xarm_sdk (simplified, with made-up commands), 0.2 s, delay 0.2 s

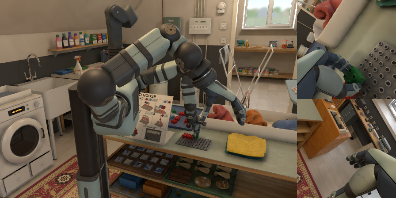R 435 -358 441, 0 0 -100, 100 0 0, 81, tips 13 -10 103, 18 89 104, 3 90 105, -11 90 102. L 434 338 42, -1 1 -100, -36 -93 -1, 26, tips 13 -18 104, 20 -57 105, 5 -57 105, -9 -36 47. Base. Camera 311 -975 701, -12 94 -31, 99 12 -2
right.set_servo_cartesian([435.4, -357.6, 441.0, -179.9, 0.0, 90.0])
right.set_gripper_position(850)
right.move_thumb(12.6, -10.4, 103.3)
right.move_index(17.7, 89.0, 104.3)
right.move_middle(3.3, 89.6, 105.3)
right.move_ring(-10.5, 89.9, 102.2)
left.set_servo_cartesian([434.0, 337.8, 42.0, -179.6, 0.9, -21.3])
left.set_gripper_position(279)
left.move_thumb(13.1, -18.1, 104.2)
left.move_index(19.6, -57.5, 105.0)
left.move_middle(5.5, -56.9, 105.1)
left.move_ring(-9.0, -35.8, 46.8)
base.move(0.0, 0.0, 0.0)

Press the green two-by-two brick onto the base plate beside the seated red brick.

right.set_servo_cartesian([435.2, -357.3, 441.2, -179.8, 0.0, 90.0])
left.set_servo_cartesian([433.3, 338.5, 29.5, -179.5, 0.9, -21.4])
left.set_gripper_position(124)
left.move_thumb(13.9, -36.4, 99.4)
left.move_index(18.9, -50.3, 103.3)
left.move_middle(4.7, -47.8, 102.0)
left.move_ring(-9.1, -35.8, 46.7)
base.move(-0.1, 0.0, 0.0)
